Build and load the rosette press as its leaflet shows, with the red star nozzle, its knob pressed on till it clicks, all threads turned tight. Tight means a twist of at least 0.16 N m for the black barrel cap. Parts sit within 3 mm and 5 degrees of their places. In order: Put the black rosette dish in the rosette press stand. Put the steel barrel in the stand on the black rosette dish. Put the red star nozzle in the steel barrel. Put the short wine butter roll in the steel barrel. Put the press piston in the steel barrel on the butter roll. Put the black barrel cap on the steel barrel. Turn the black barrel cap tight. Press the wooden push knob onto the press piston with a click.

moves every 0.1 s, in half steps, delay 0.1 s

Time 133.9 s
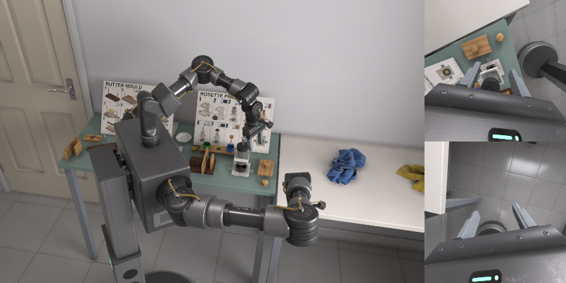C538 R597806501530595507525500403072e569722439 L559792614517598495434508425062e495707646

L526532475494458490500
L526534475494458490500
L525536477494460490500e519530489
L521538479494460490500e517526488
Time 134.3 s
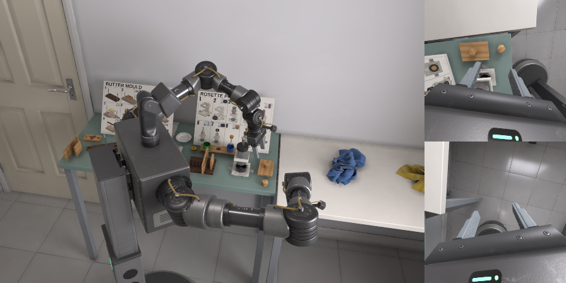C538 R597806501530595507525500403072e569722439 L564799610524597497458507410062e499714645

L521538481494460490500e517530488
L520542483494460490500
L519540485494460490500
L518542487494460490500
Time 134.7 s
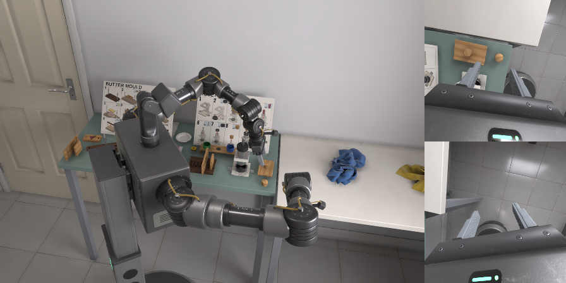C538 R597806501530595508525500403072e569722439 L568806607530595500480506402062e502718643

L515542487494460490500
L515544487494460490500
L512544490495462493500
L511546492495466493500
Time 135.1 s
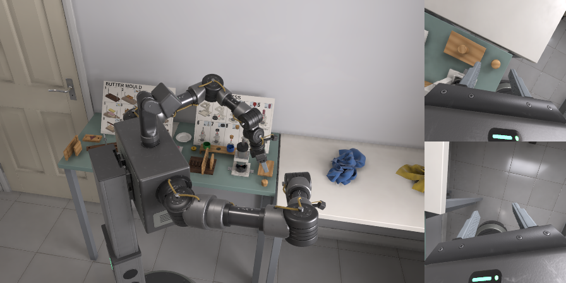C538 R597806501530595507525500403072e569722439 L571815604535594505511502401062e506728640

L507544495498478495500
L504540497
L501524498
L500510500
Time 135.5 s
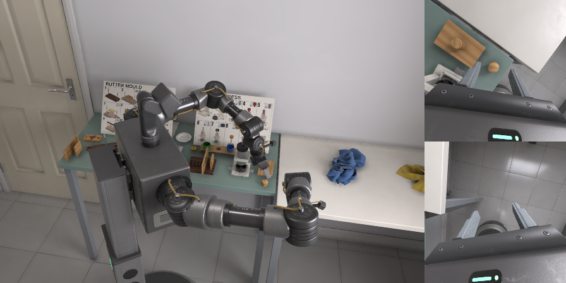C538 R597806501530595507525500403072e569722439 L573822604536593508520501402062e508734638

hold
hold
hold
L500512500500500500486
L501526498
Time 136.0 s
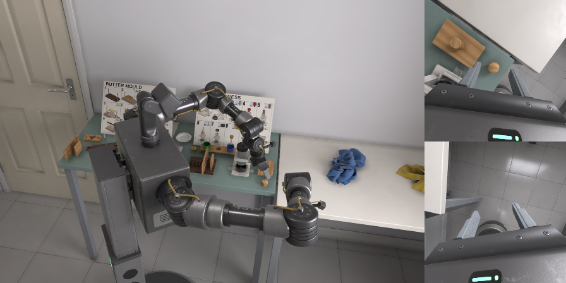C538 R597806501530595507525500403072e569722439 L572823604537593508520500402062e507734638

L501546498498500499500
L503558499
L502558501
L500550500
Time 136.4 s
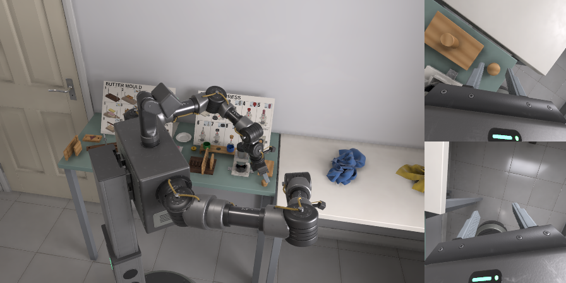C538 R597806501530595507525500403072e569722439 L573833603537593507520500402048e508741637

L500538500
L498530499
L498518499
hold
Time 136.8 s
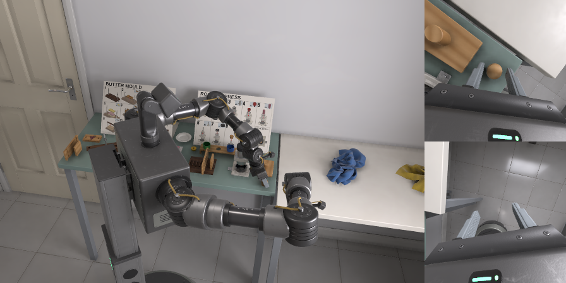C538 R597806501530595508525500403072e569722439 L573839603537593507520500402048e508746636

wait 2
L500500500500500500460
L500500500500500500460
L500500500500500500460
L500500500500500500460
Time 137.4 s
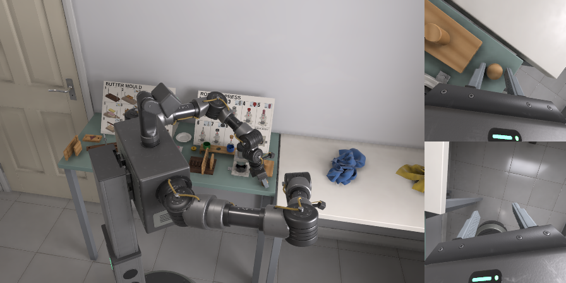C538 R597806501530595507525500403072e569722439 L573839603537593507520500402033e508746636

L500500500500500500490
L500500500500500500490
L499500502500500500490
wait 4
R496498513504496497472 L500486500
R488494532505492494500 L498468499e501470503
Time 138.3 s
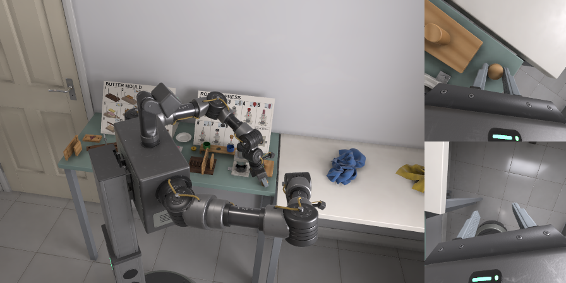C538 R597806501530595507525500403072e569722439 L573839603537593507520500402032e508746636

R477490560513486488500 L495440497
R464484585517482484500 L486420497
R457482604521476479500 L472402493499502502500
R453480613522474478500e515504546 L461394489499504502500
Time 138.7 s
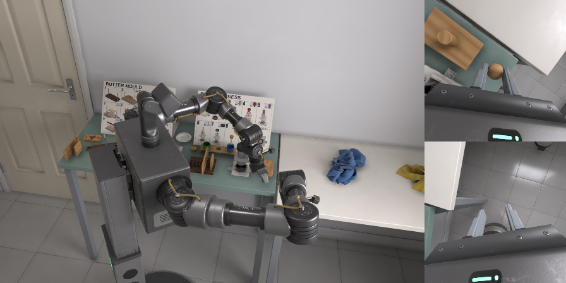C538 R593804513537591519535505407044e571723444 L571828603537593507520500402032e507735639

R452482614524474479500e515506550 L453394496499506502500
R451482612524474479500 L448396505500506500500
R448482613524474479500 L445400521500506500500
R445482614525474477500 L443404534500506500500
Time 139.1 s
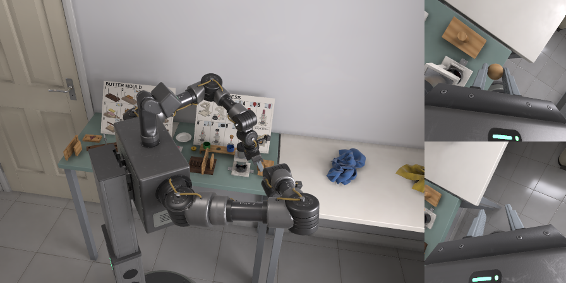C538 R583801535544581539552513416044e574725455 L562807602538592506517499401032e501721645

R444482613525474477500 L441410547499506502500
R445484611523474476500e510540565 L439416555501508503500
R443482610522472478500e508546560 L438420561501508503500
R443482610524472479500e505560547 L440428566499506502500
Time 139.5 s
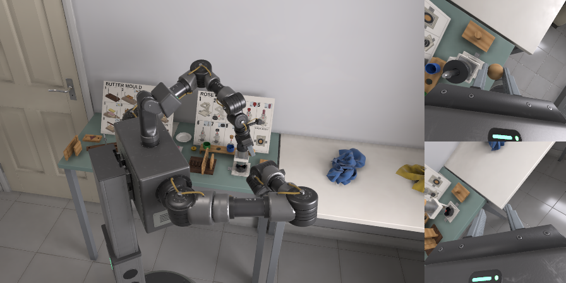C538 R574798554547568557566516427044e575730465 L552792610538593504513499401032e491712653

R441484609524472479500 L445450573499506502500e411474558
R443484610525474477500 L454474575e420490554
R444486613525474477500 L466494564500504500500e439504541
R449490611525474477500 L480504544
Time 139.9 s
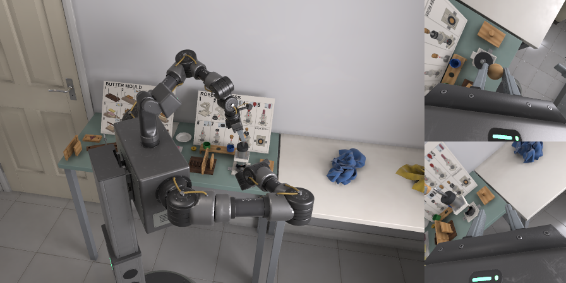C538 R560794577543549576582515444044e575750476 L541782625537593503509499400032e472707666

R455490607525474477500 L493506523
R456492606525472477500
R460492607528472476500e465582561
R459494609528474476500
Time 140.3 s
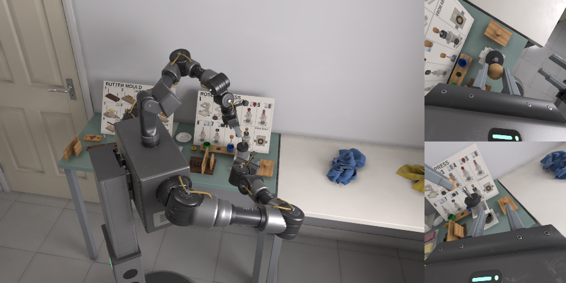C538 R551793598534532589592510461044e569771484 L539783629538593502508499400032e469708668

R465500610526474475500
R471504608522476478500
R483510601517482484500
R494516589
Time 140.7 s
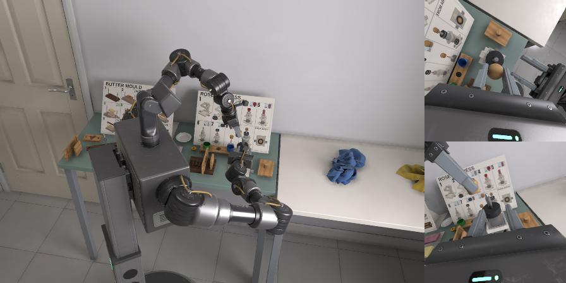C538 R544793619522513597597501478044e562778498 L539783629538593502508499400032e469708668

R504516567
R508514547
R505508525
hold
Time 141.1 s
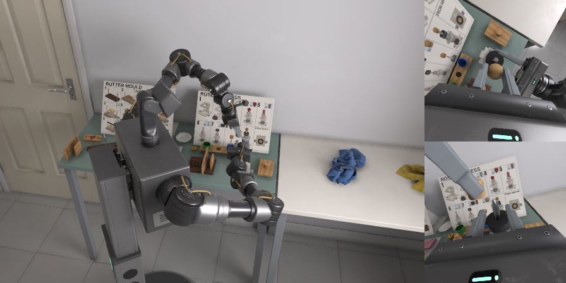C538 R544796632520510597598500480044e558779507 L539783629538593502508499400032e469708668

hold
hold
hold
hold
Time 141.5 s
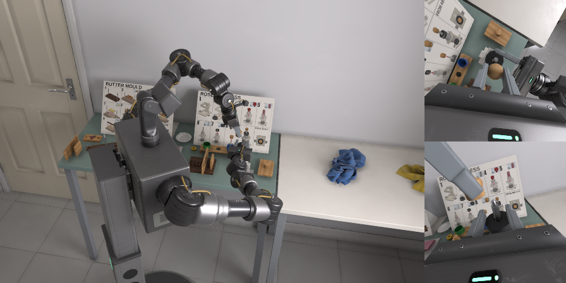C538 R544796632520510597598500480044e558779507 L539783629538593502508499400032e469708668

hold
R504508500500500500460
R506514501500500500460
R504514500500500500460
R500508500500500500468
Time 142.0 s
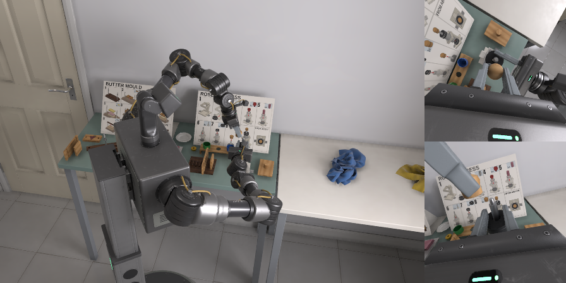C538 R545797632520510597598500480017e558780507 L539782629538593502508499400032e469708668

R501508498 L500500500
hold
hold
hold
hold
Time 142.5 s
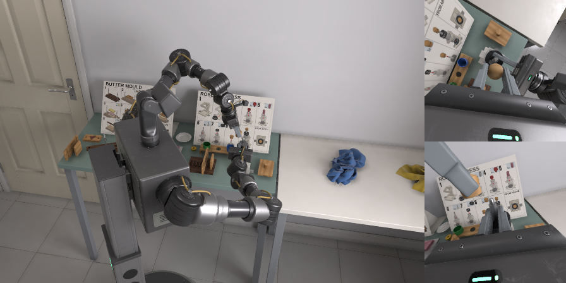C538 R545797632520509598598500480013e558781507 L539782629538593502508499400032e469708668

L511504501
L520508501
L530512502502500501500
L533514501
L524518501
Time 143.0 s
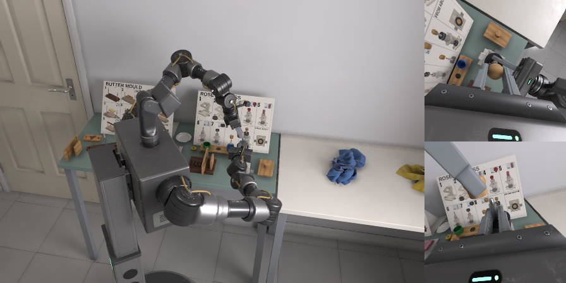C538 R545797632520509598598500480013e557781507 L543784629537593503508500400032e473709666

L513522502
L504520502
L500516500
hold
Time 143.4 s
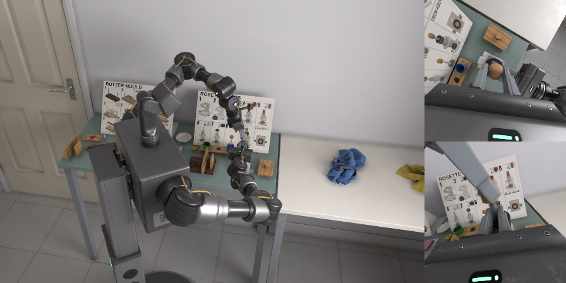C538 R545797632520509598598500480013e558781507 L545788629537593503508500400032e474712666

L500504500
hold
hold
L500504500
L500508500
